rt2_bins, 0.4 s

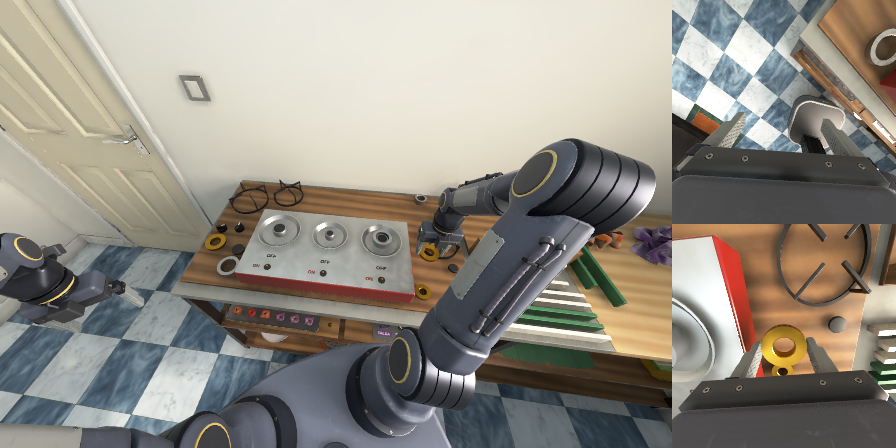R 346 -452 927, 0 0 -100, -43 -90 0, 63. L 382 409 1028, 0 0 -100, 17 -99 0, 110. Base. Head -18 49. Camera 46 -25 1545, 62 -21 -75, -32 -95 0

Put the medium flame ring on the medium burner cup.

0 152 162 161 128 128 128 131 128 128 128 128 128 128 0 128 128 128 128 128
